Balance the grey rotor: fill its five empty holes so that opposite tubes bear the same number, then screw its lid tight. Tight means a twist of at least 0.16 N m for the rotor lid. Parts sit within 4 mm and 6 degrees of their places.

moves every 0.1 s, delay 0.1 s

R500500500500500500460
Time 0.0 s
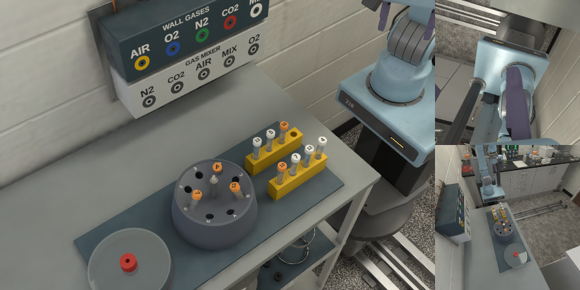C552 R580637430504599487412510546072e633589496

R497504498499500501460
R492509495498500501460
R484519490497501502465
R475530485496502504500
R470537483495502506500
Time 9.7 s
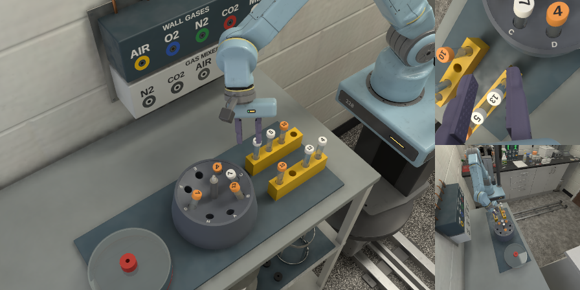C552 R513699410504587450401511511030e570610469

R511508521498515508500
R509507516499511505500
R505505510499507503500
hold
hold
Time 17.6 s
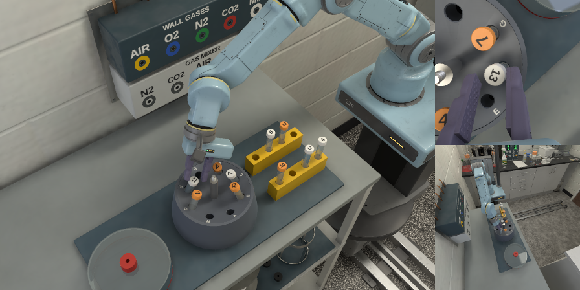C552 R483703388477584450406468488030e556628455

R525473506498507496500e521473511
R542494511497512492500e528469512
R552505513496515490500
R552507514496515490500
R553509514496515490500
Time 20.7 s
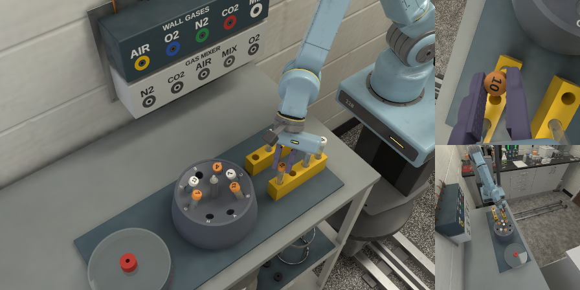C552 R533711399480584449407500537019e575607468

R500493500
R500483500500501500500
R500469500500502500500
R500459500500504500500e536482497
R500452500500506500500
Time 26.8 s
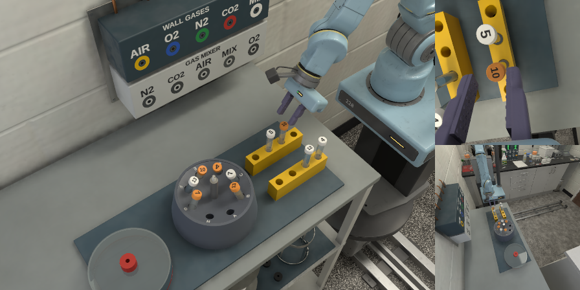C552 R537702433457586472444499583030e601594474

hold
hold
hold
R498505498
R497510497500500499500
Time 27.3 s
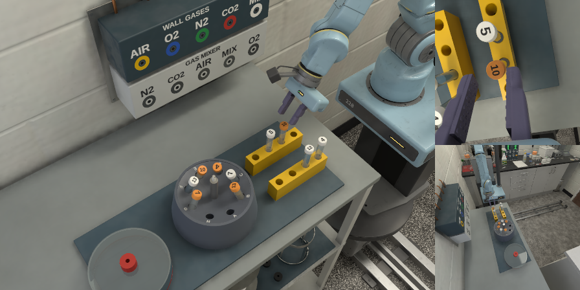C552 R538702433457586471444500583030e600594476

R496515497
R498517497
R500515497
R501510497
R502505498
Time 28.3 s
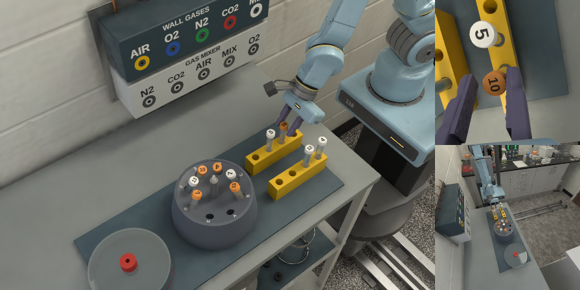C552 R537711431457586471444500583028e590598474

hold
hold
hold
hold
hold
R500493500
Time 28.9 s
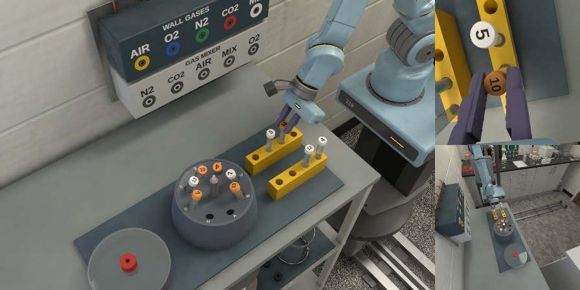C552 R537711431457586471444500583019e590598474

R500486500
R500480500
R500478500
R500477500
R500476500
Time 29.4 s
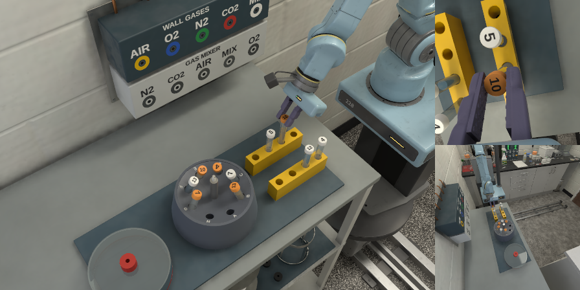C552 R537703431458586471444500583019e599594473

R500474500500499500500
R500470499
R499467499
R494463494499499500500
R487462488498499499500
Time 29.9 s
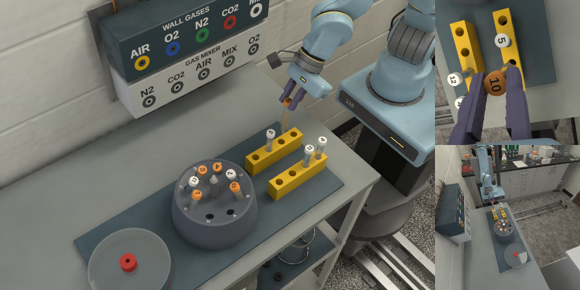C552 R537688431458586471444501583019e613591475

R478471477496499497500
R471485468495499496500
R466496462494499495500
R465500461493499495500
R465502462492499496500
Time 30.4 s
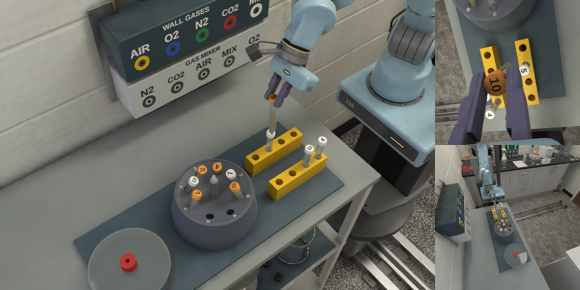C552 R525676418464586464442510581019e608593468

R466503462492500496500
R466503463492500496500e464521479
R466504462493499496500e463523481
R467506464493499496500
R471509465493499496500
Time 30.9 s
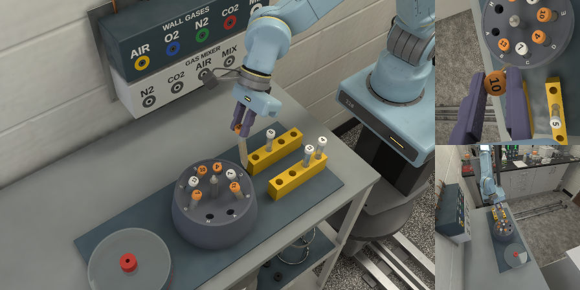C552 R506677397471583453443525578019e589604455

R479519473495500497500
R489528482497500498500
R496527490
R500521495
R502511498
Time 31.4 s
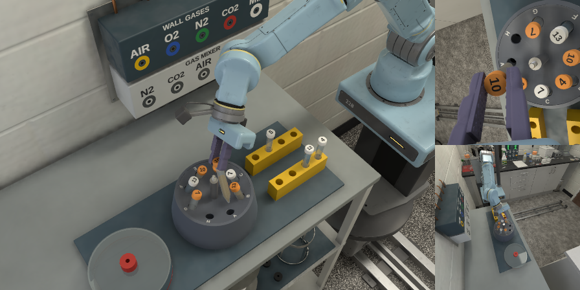C552 R497687384476581446444534576019e576615447

hold
hold
hold
R501506498499500500500
R503513497
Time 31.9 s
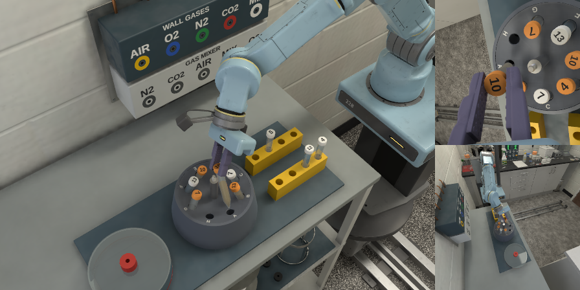C552 R497690384476581446444534576019e575616446

R504518495
R504520494
R505522493
R505525493
R505525493
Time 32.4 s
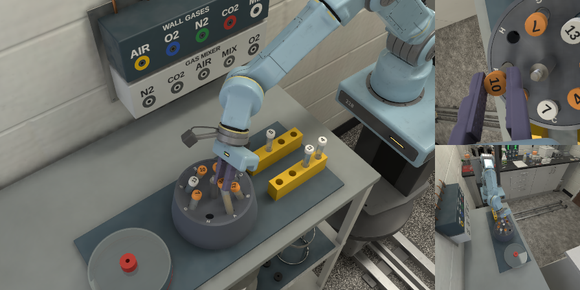C552 R500701381476580446444534575019e573618444

R505522494
R504517496
R503511497
R501505498
R500502499
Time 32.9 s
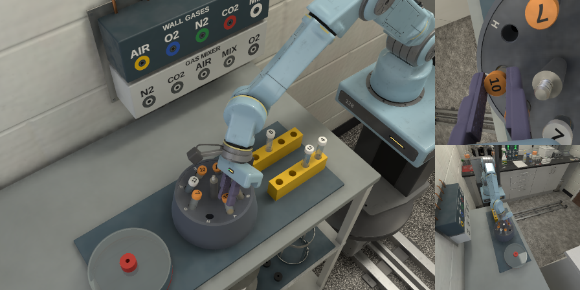C552 R502710378476580446444534575019e570622442

hold
hold
R500500500500500500510
R500500500500500500506
hold
hold
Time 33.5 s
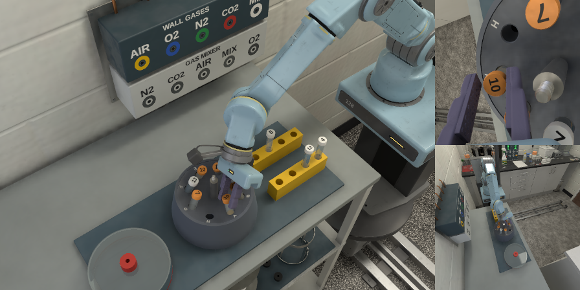C552 R502710378476580446444534575025e570622442

R500497502
R499490506
R499478508500500500505
R501466506
R508466506499503504500
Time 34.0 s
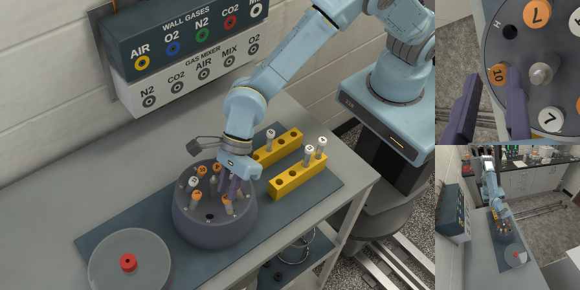C552 R501704380476580445444535575025e572620443

R518478512499507510500
R522491516499508511500
R517498513499505507500
R511501509500504505500
R510501507500504504500
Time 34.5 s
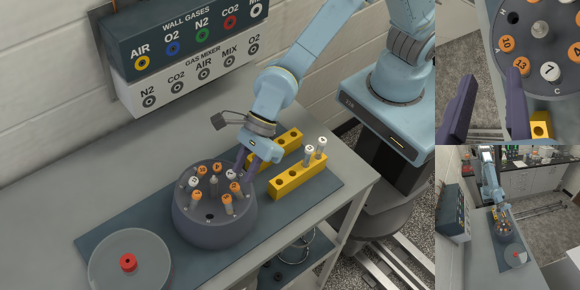C552 R509696386460575447447529580030e582609452

R511500507500503504500
R509501509500503504500
R511501509500504504500e483499534
R521501515500507506500e491497532
R530500519501508509500e503492523
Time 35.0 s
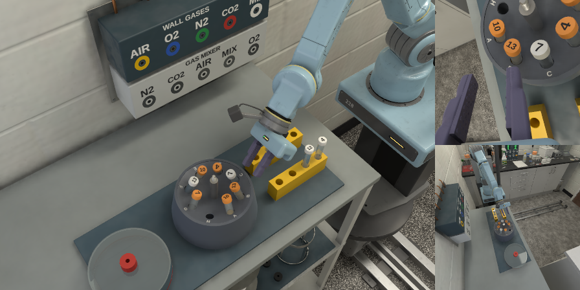C552 R515696391450571451452524584030e577606465

R536500524502509509500e512489515
R540503526503510507500e520487505
R542505528505511504500e528486498
R543506529506510501500
R542507530508509496500
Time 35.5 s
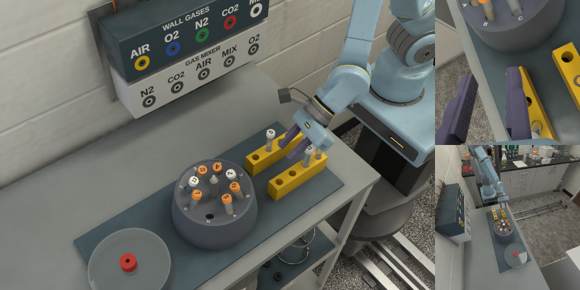C552 R536697405434566465465514593030e585601472

R542508529509509492500
R541509526510508489500
R537509523510506486500
R529507518508505487500
R519505511506503490500
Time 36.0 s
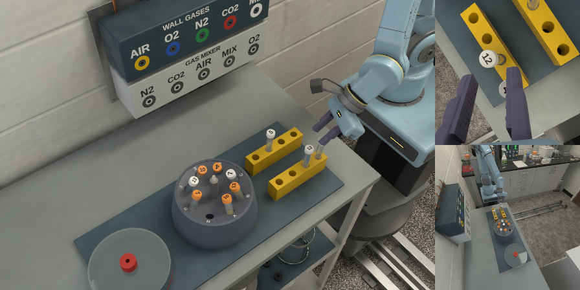C552 R557701420443581486479503598030e601594472

R511504506503502493500
hold
hold
hold
R497505499
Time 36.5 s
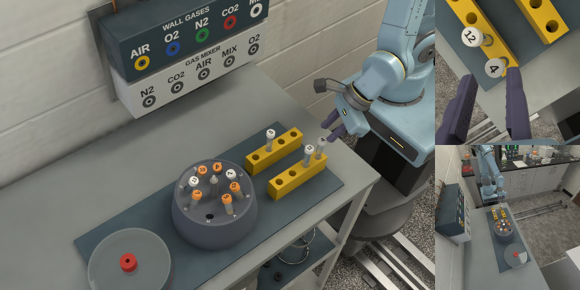C552 R561703422449586490482500598030e604593473

R495510498501500499500
R494515497
R496517497
R498514496
R500510496
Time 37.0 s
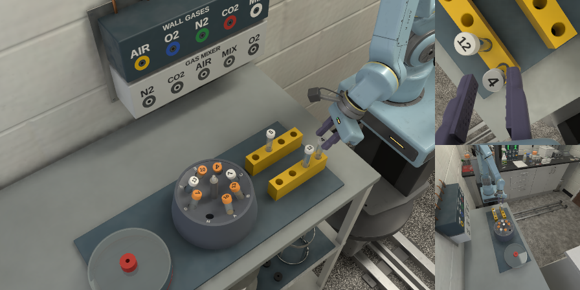C552 R559709421450586491482500598030e597596469

hold
R501502499
hold
R500500500500499500470
hold
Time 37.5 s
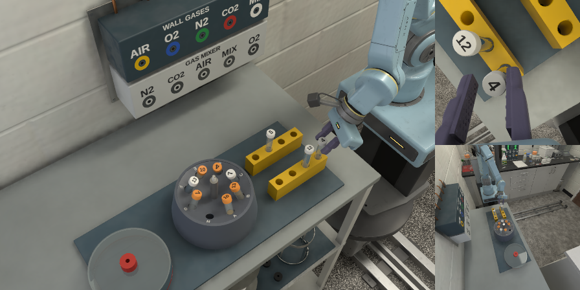C552 R559711420450586491482500598030e594598466

hold
hold
hold
hold
hold
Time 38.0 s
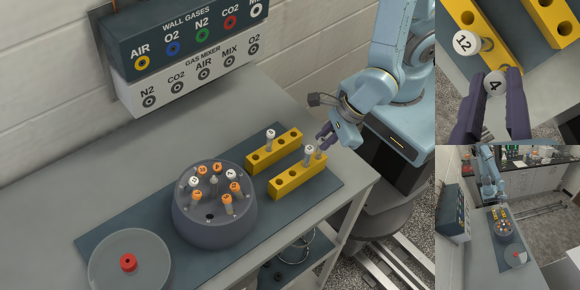C552 R559711420450586491481500598019e595598467

hold
R500491500
R500481500500501500500
R500466500500502500500
R499455500500504500500
R500449500500506500500
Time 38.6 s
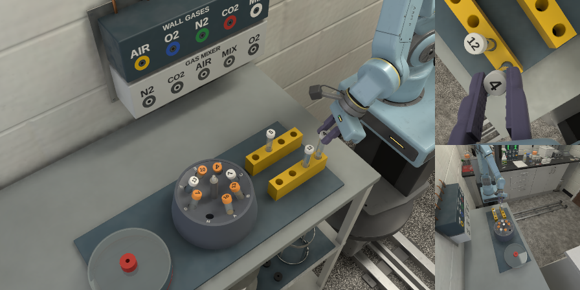C552 R559703420450586491482500598019e602594471

R498449499500507500500
R487454493498508500500
R474462486496508500500
R461478480494507500500
R454493477493505500500
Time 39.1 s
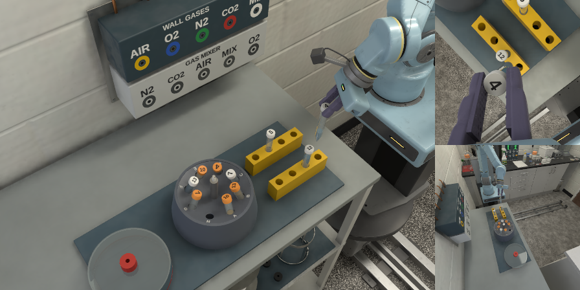C552 R554678417449586495495503600019e615591479

R450501475492505501500
R450503474492504501500e455514487
R451502474492504501500e456516488
R450502475492504501500e459518487
R450503474492505501500e461521485
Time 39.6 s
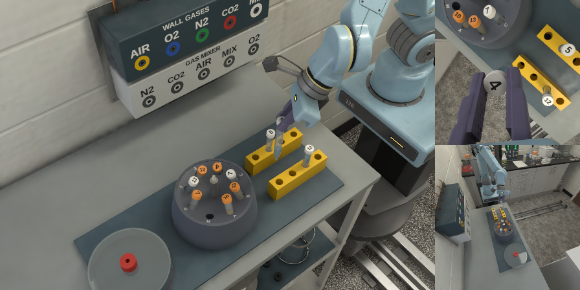C552 R528676404448585488504516599019e593597472

R452504474492504501500e463522485
R452504473492504502500e464524484
R454507474492504501500e466526483
R464518478493503501500
R476528483496502501500
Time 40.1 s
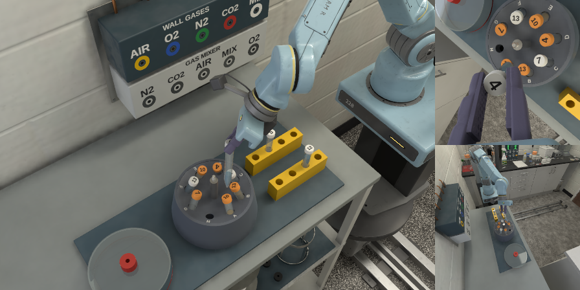C552 R502678390446582481513530595019e573610463

R489528488498501501500
R497522493
R501513498
hold
R500501500
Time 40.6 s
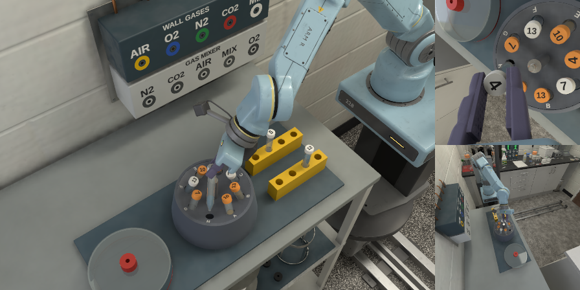C552 R495690384445581479514534593019e567617457

hold
R500501499
R500505497
R499511495500499499500
R498517493
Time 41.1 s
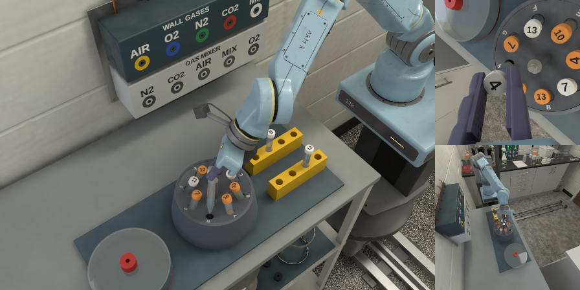C552 R495692383445581479514534593019e566618456

R498520493
R499523492
R499524491
R499525491
R499523492
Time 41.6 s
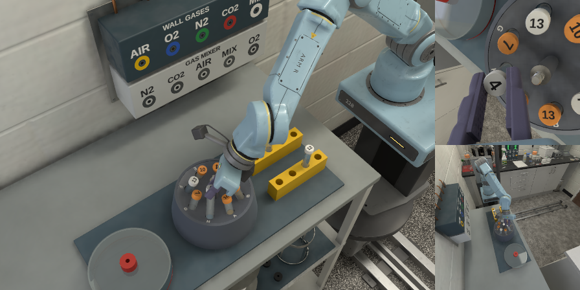C552 R494703379446581478514534593019e563623450

R499518494
R499511496
R500506498
hold
hold
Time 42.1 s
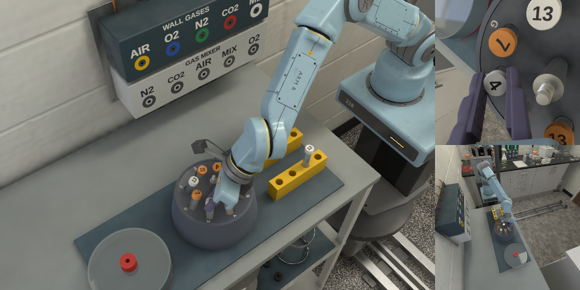C552 R494710377445581478514534593019e561628446

R500500499500500500510
R500500500500500500506
R500500500
hold
R501497501
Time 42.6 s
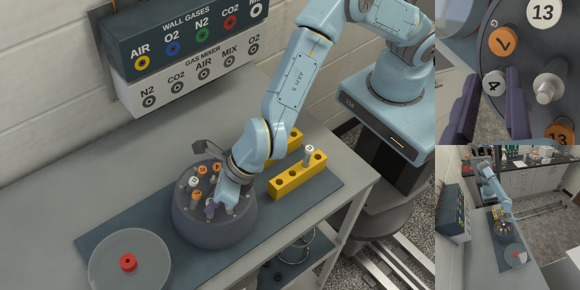C552 R494710377445581478514534593025e561628446

R503492504
R504481505
R503469504
R496468497501499502475
R484483487504496507500
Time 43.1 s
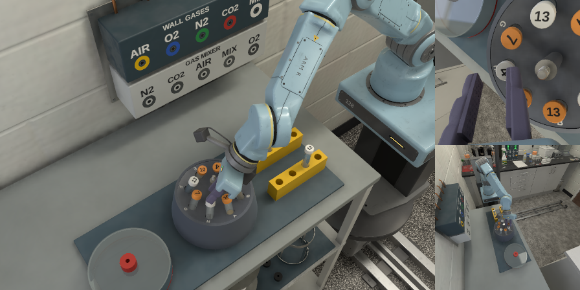C552 R495700378445581478513534593025e564623449

R474499477507494510500e489523482
R469510474508492512500
R467514473508492513500
R468516472509492514500
R468519472509491514500
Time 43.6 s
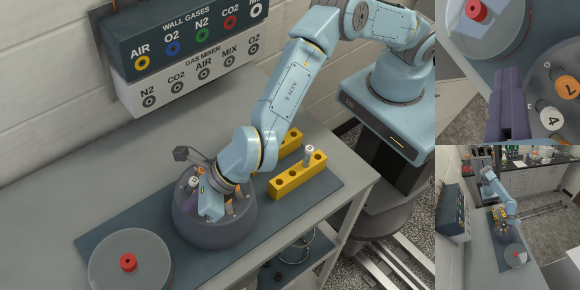C552 R480702366432571481496522597000e559635440

R469521473508491513500
R469523473508492513500
R472524474507493513500
R476524478506493511500
R482519485505495508500
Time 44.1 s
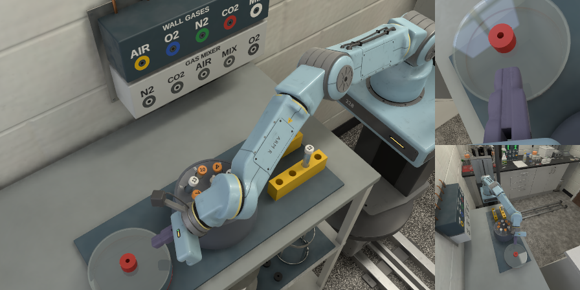C552 R465713352420557480479505598000e555662425

R489512491503497505500
hold
R499502498
hold
hold
